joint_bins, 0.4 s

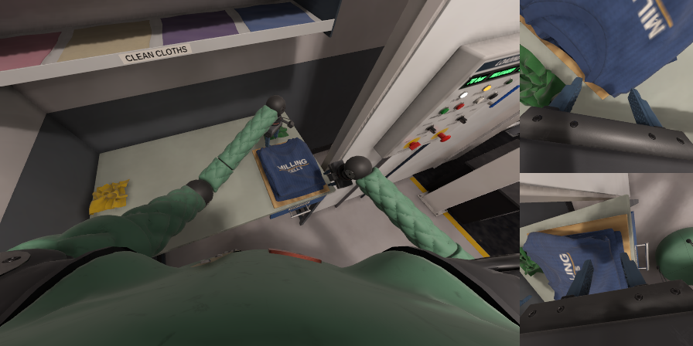R joints -8 47 -15 129 36 -80 -73, 538 -331 946, 32 12 -94, -89 -31 -34, 46. L joints 35 3 -40 83 26 -112 99, 773 -68 959, -5 3 -100, -83 56 6, 77. Torso joints 919. Base. Head 0 58. Camera 131 -6 1663, 52 0 -85, 0 -100 0

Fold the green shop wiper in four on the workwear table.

128 128 128 128 128 128 128 106 141 135 111 120 133 135 78 172 128 128 128 128 128 128
